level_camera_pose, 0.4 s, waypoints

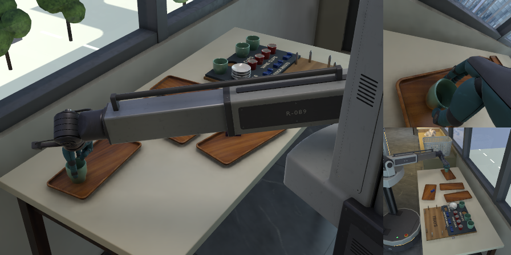R -340 878 1125, 0 100 1, -15 -1 99, 56, tips 15 11 122, 24 82 123, 6 83 123, -9 32 78, -18 32 70. Base. Camera 1755, -1 56 83, 100 2 0
R415719531500600501485499599056t500500500i500500500m500500500r500500500l500500500 B500500500

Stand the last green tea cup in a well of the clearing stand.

R415720531500600500485500599037t501514499i499493500m500491499r500499496l501499497
